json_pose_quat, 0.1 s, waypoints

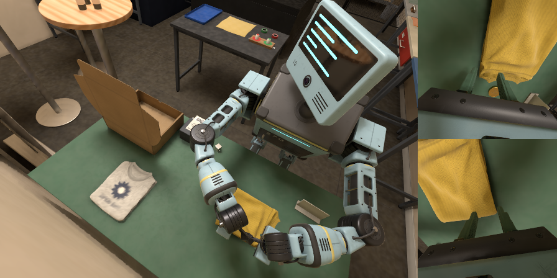R 566 -66 76, -18 -2 -98, 98 1 -18, 44. L 560 83 73, -20 -1 -98, -98 -1 20, 44. Base. Camera 804 -106 900, -54 -23 -81, -51 86 10
{"right": {"position": [0.566, -0.066, 0.076], "rotation": [0.058, -0.699, -0.709, 0.068], "gripper": 0.044}, "left": {"position": [0.560, 0.083, 0.073], "rotation": [0.072, 0.709, -0.699, -0.067], "gripper": 0.044}, "base": [0.000, 0.000, 0.000]}

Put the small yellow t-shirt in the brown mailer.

{"right": {"position": [0.569, -0.068, 0.074], "rotation": [0.056, -0.689, -0.719, 0.069], "gripper": 0.047}, "left": {"position": [0.560, 0.082, 0.073], "rotation": [0.071, 0.717, -0.690, -0.067], "gripper": 0.047}}
